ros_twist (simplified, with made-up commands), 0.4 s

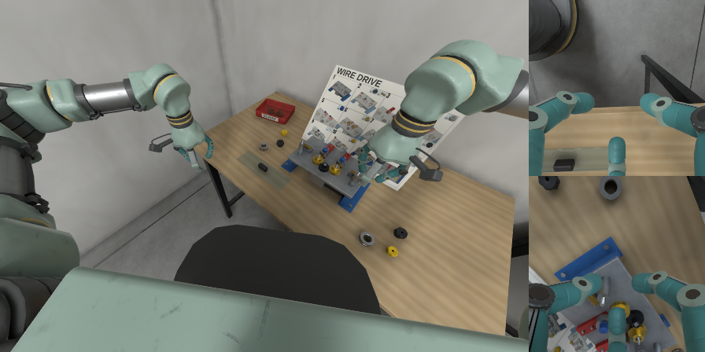R 403 -219 182, 0 0 -100, 14 99 0, 33, tips 0 -25 147, 21 12 146, -22 13 146. L 454 275 112, 0 1 -100, 13 99 1, 51, tips 0 33 146, 29 -17 147, -29 -16 147. Base. Camera 98 10 542, 60 8 -80, 14 -99 0

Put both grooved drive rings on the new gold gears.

right_twist: {linear: {x: 0.001, y: 0.001, z: 0.000}, angular: {x: 0.00, y: 0.00, z: 0.00}}
right_gripper: {position: 0.034}
right_thumb: {thumb_x: 0.000, thumb_y: 0.000, thumb_z: 0.000}
right_index: {index_x: 0.000, index_y: 0.000, index_z: 0.000}
right_middle: {middle_x: 0.000, middle_y: 0.000, middle_z: 0.000}
left_twist: {linear: {x: 0.001, y: 0.001, z: -0.001}, angular: {x: 0.00, y: 0.00, z: 0.00}}
left_gripper: {position: 0.050}
left_thumb: {thumb_x: 0.000, thumb_y: 0.000, thumb_z: 0.000}
left_index: {index_x: 0.000, index_y: 0.000, index_z: 0.000}
left_middle: {middle_x: 0.000, middle_y: 0.000, middle_z: 0.000}
cmd_vel: {linear: {x: 0.087, y: 0.158}, angular: {z: -0.597}}
